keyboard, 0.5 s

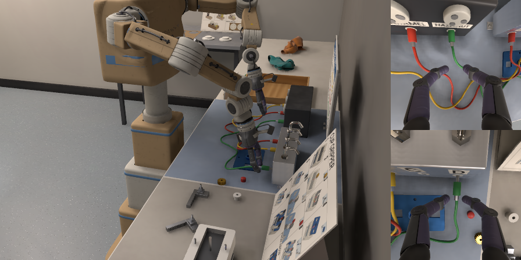R 201 743 1162, 30 95 -8, -29 1 -96, 24, tips 0 -20 146, 0 20 146. L 272 708 1532, 24 92 -30, -29 -22 -93, 28, tips 0 22 146, 0 -22 147. Base. Camera 1647, -1 46 89, 100 2 0

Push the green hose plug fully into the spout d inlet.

L> a48 r51 w15
